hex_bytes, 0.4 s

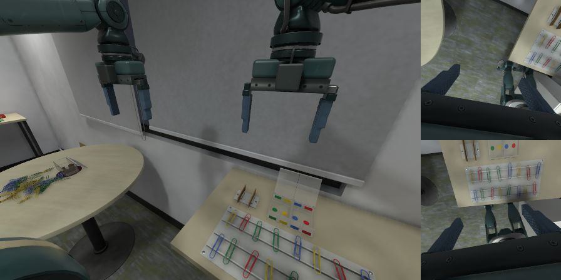R 129 103 273, 0 100 0, 91 0 -41, 110. L -214 101 397, 0 100 0, 91 0 -41, 110. Base. Head 24 24. Camera 474, 0 41 91, 100 0 0

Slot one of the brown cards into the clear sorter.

8008008008008008000008008008008008008000009B3858A4B800800
